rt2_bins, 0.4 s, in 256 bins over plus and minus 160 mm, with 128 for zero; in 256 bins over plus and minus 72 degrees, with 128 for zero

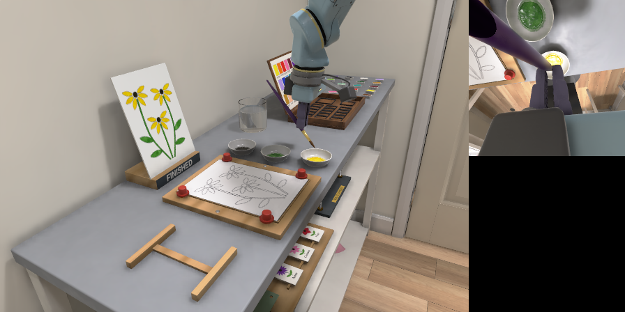R 543 0 93, 9 0 -100, 1 -100 0, 7. Camera 304 664 355, 48 -76 -44, -86 -51 -5

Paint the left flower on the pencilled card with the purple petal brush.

0 125 129 116 126 129 128 255
